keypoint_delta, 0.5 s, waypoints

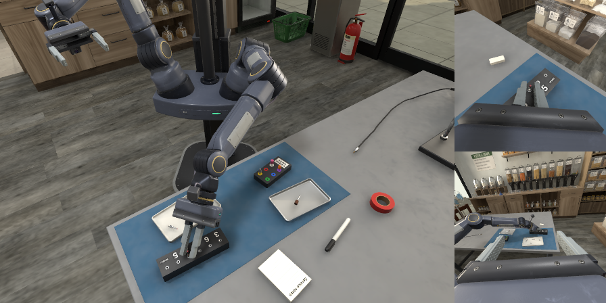R -412 324 773, 66 22 -72, -74 3 -67, 110. L -124 653 352, -26 62 -74, -94 0 33, 15. Camera 701, -3 68 73, 100 4 0

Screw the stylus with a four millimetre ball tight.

R499500500 L443500501612497474613497516
